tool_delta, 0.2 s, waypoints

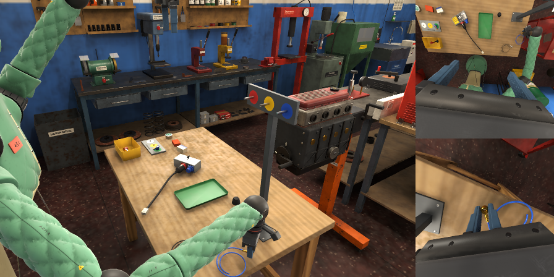R 162 828 719, 0 100 0, -39 0 -92, 16. L -134 77 1040, 0 100 0, 35 0 -94, 110. Camera 865, 0 44 90, 100 0 0

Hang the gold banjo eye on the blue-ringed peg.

R500501454502501500484 L500500500500500500500
